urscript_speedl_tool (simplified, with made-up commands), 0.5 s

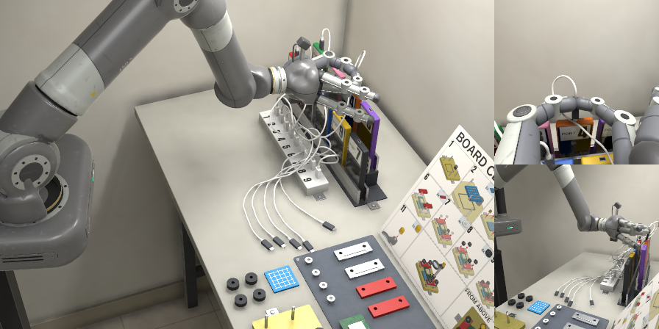R 252 1013 1430, 97 7 25, 25 3 -97, 0, tips 0 -12 158, 30 126 156, 0 7 161, -30 126 156. Base. Camera 1251, 0 67 74, 100 -1 0

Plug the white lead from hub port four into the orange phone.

speedl(in_tool([-0.007, 0.000, 0.003, 0.00, 0.00, 0.00]), a=5)
rq_move(254)
set_thumb([0.000, 0.000, 0.000])
set_index([0.000, 0.000, 0.000])
set_middle([0.000, 0.000, 0.000])
set_ring([0.000, 0.000, 0.000])
set_base([0.000, 0.000, 0.000])
